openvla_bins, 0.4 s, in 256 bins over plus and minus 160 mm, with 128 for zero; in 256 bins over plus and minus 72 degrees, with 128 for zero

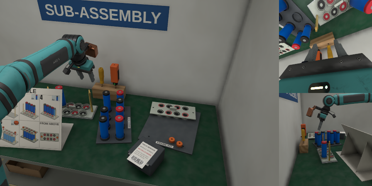R -270 -77 1100, 8 60 80, -93 -24 27, 54. Camera 1587, 2 -82 -58

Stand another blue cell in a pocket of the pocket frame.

203 136 126 128 133 131 126
